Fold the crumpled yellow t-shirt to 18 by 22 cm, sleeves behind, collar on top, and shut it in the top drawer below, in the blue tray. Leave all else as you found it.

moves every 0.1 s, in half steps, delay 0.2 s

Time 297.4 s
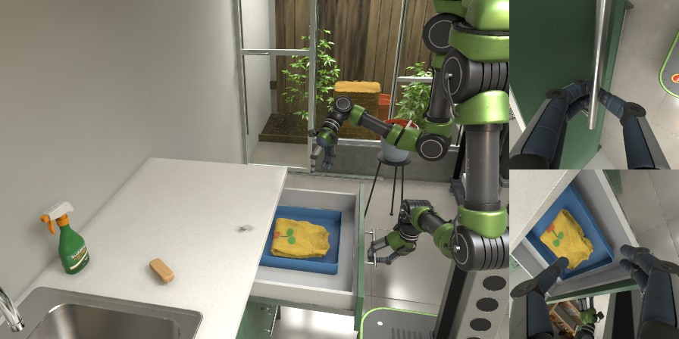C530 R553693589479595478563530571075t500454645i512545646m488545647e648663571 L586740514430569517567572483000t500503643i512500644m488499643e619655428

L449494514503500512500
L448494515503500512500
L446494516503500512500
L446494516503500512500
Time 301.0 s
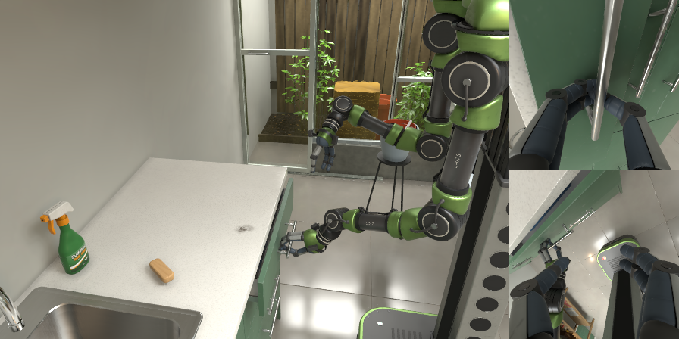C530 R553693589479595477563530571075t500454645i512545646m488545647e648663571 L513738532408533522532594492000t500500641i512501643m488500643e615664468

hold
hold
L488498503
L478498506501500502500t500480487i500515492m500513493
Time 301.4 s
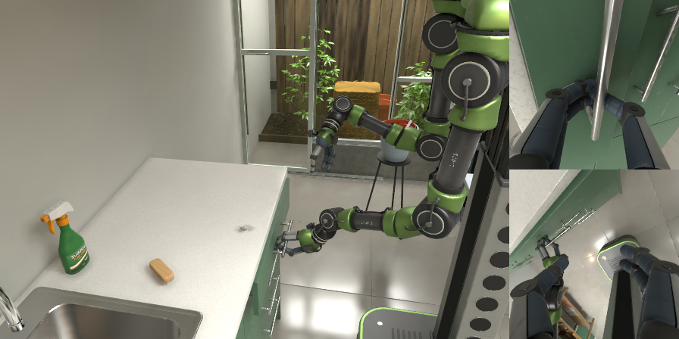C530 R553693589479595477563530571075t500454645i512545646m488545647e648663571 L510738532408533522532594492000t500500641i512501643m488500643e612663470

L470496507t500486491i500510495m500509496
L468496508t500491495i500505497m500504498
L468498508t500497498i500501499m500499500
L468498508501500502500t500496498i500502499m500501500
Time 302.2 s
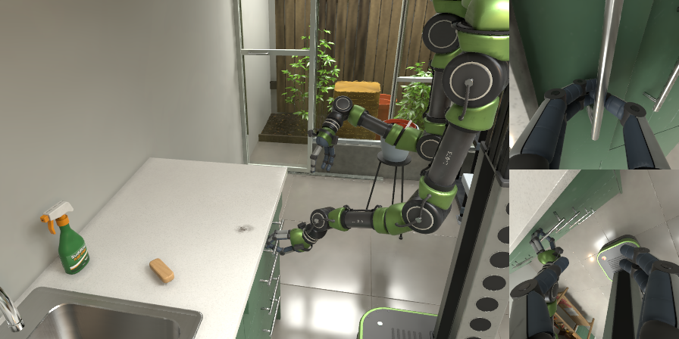C530 R553693589479595477563530571075t500454645i512545646m488545647e648663571 L501738534408531522530595492000t500501642i512500644m488499643e607663475

L486498504t500478486m500515492
L492498502
L495498503
L493496503i500517490
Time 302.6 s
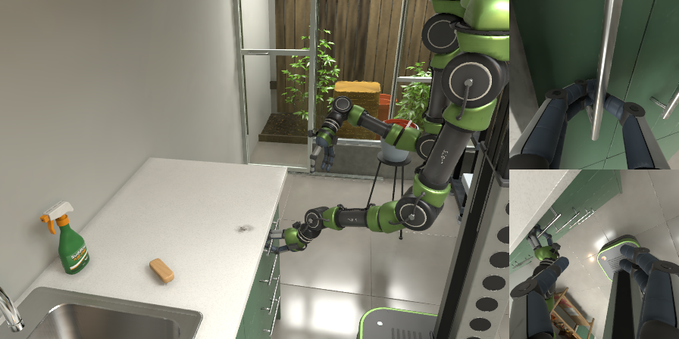C530 R553693589480595477563530571075t500454645i512545646m488545647e648663571 L497738535408531522530595492000t500499641i512501643m488500643e603662477

hold
Lt500479485i500516490
Lt500484489i500512493m500511494
Lt500489493i500507496m500506497
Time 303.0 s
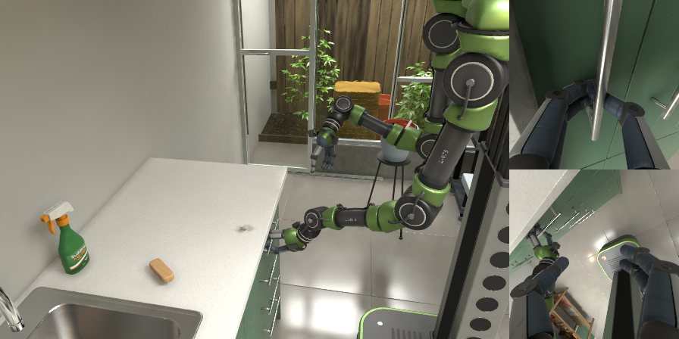C530 R553693589479595477563531571075t500454645i512545646m488545647e648663571 L497738535408531522530595492000t500499641i512501643m488500643e602662478

L495496503t500495497i500502499m500501499
Lt500498499i500501500m500499501
L500498500t500502500i500497501m500496501
L508498498t500509502i500491503m500491503
L514498498t500516503i500484504m500485504
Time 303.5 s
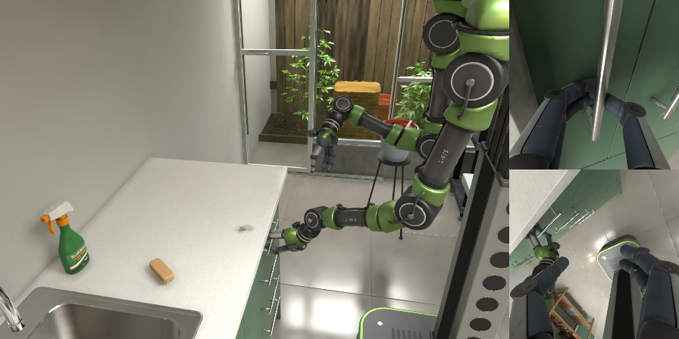C530 R553693589479595477563531571075t500454645i512545646m488545647e648663571 L497738535408531522530595492000t500501641i512499644m488498643e602662478

L518498496m500487504
L514498496t500517502i500480502m500481503
Lt500515501i500479501m500480501
Lt500510500i500481499m500481500
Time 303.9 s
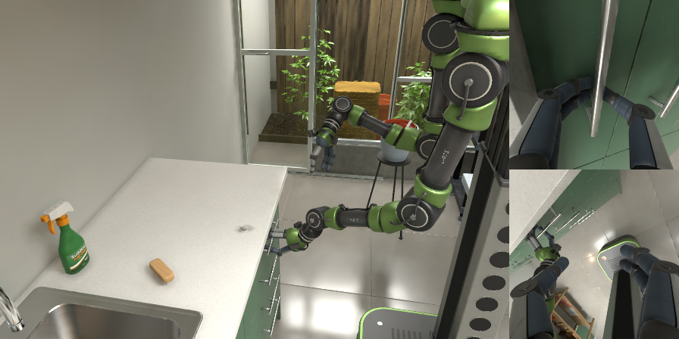C530 R553693589479595477563530571075t500454645i512545646m488545647e648663571 L499738535408531522530595492011t500516644i512488647m488487646e604662477

L502498499i500486500m500485500
Lt500501500i500490500
Li500494501m500493501
Li500497501m500496501
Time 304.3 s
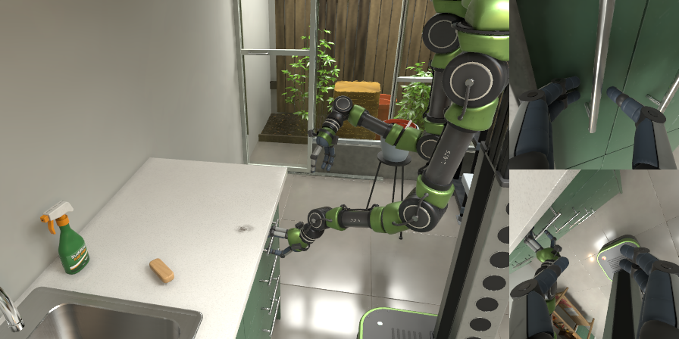C530 R553693589479595477563531571075t500454645i512545646m488545647e648663571 L500738535408531522530595492039t500527645i512471646m488471646e605662476

Li500499501m500497501
Lt500499501i500500501m500499501
Li500501501m500500501
Li500501501m500500501
Li500502501m500500501
Li500502501m500501501
Li500502501m500501501
Li500502501m500502501
Li500502500
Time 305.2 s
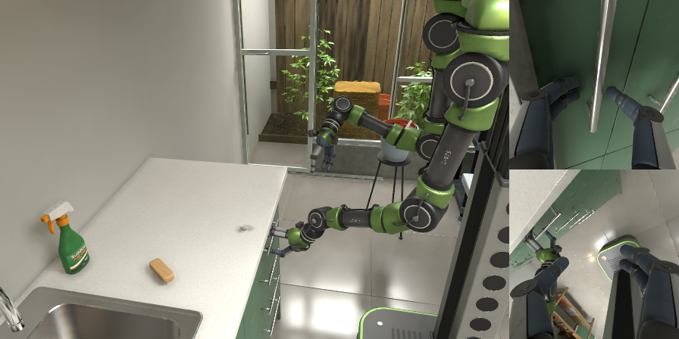C530 R553693589479595477563531571075t500454645i512545646m488545647e648663571 L500738535408531522530595493037t500527646i512473647m488472647e605662476

hold
Lm500501501
hold
L500500500
L510496498m500499500
L523492494
L533490491
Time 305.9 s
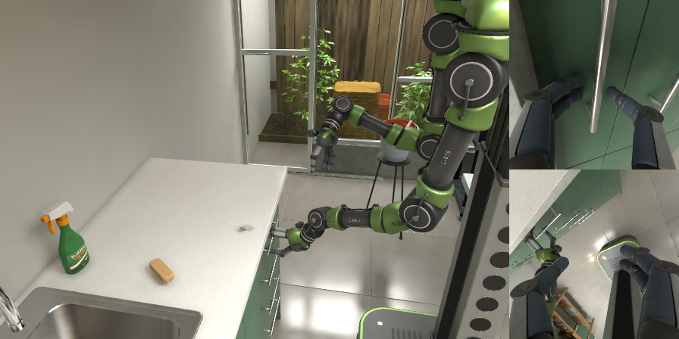C530 R553693589479595477563530571075t500454645i512545646m488545647e648663571 L500738535408531522530595493034t500526646i512475647m488476647e605662476

L539488489
L540486491i500499500
L540486491t500501500
L539484489
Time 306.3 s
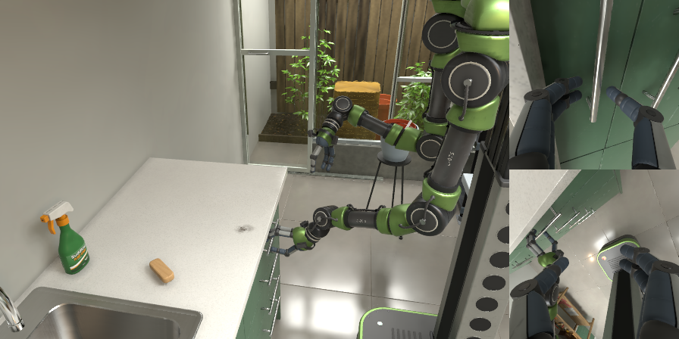C530 R553693589479595477563531571075t500454645i512545646m488545647e648663571 L505736534408531522530595492035t500526646i512475647m488475647e609663473

L543484484t500503500i500497500m500497500
L550480479499500498500t500504500i500496500m500496500
L556476474499500494500t500503500i500497500
L563474469498500490500t500505500i500494500m500494500
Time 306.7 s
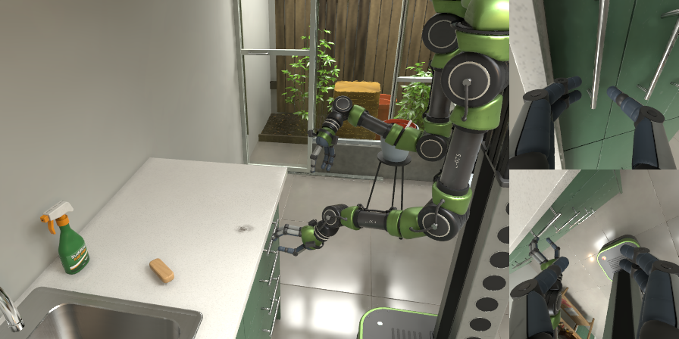C530 R553693589479595477563530571075t500454645i512545646m488545647e648663571 L512734532408532522531595492038t500528646i512473647m488473647e615664468

L567472465498500490500t500503500i500497500m500497500
L569470464498500490500t500507500i500493500m500493500
L568468462498500490500t500503500i500497500m500497500
L569468464498500490500t500508500i500492500m500491500
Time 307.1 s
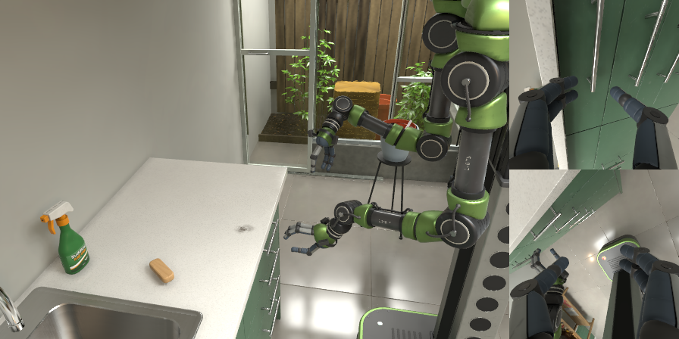C530 R553693589479595477563531571075t500454645i512545646m488545647e648663571 L523729526410537522536593491047t500533646i512468647m488468647e624663459

L569470464498500490500t500503500i500497500m500497500
L569470464498500490500t500509500i500491500m500491500
L569470464498500490500t500503499i500496499m500497499
L569468464497500488500t500509499i500490499m500491499
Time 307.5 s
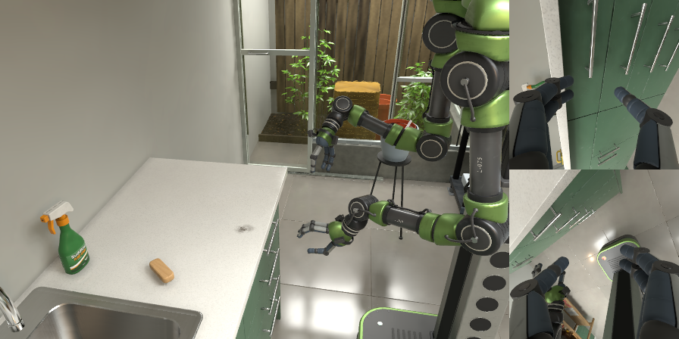C530 R553693589479595477563530571075t500454645i512545646m488545647e648663571 L535724520412543521542590490060t500539646i512462647m488462647e632661450

L565470464498500490500i500493500
L546480475498500492500m500494500
L523490487i500498500
hold
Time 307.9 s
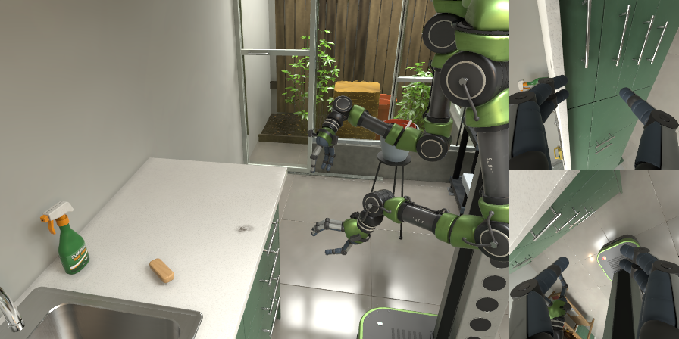C530 R553693589479595477563530571075t500454645i512545646m488545647e648663571 L547719513415549521548587488077t500548645i512453647m488454646e638657440

hold
hold
hold
hold
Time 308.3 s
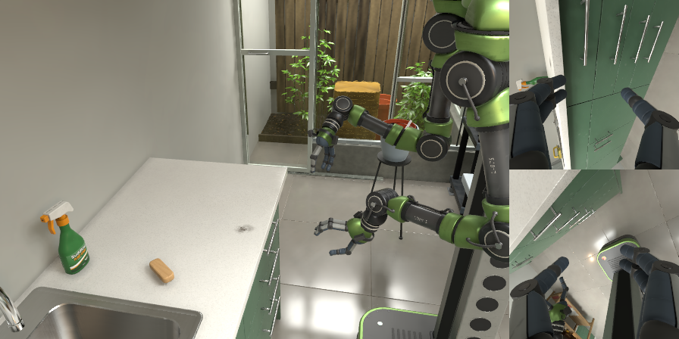C530 R553693589479595478563530571075t500454645i512545646m488545647e648663571 L548719512416550520549586488079t500549645i512452647m488452647e640656438

hold
hold
hold
hold
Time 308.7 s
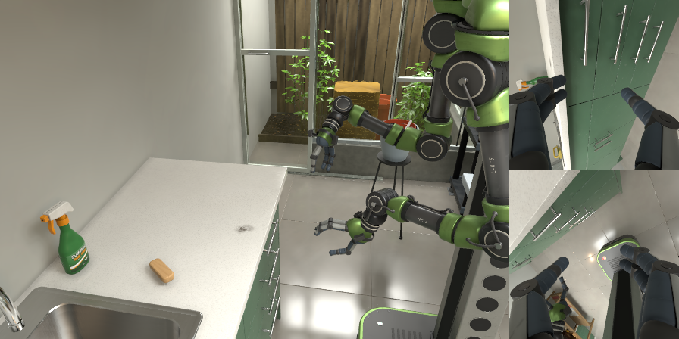C530 R553693589479595478563530571075t500454645i512545646m488545647e648663571 L548719512416550520549586488079t500549645i512452647m488452647e640656438

hold
hold
hold
hold
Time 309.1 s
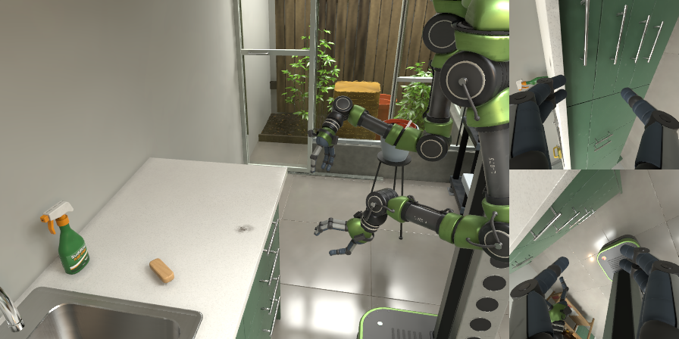C530 R553693589479595478563530571075t500454645i512545646m488545647e648663571 L548719512416550520549586488079t500549645i512452647m488452647e640656438

done
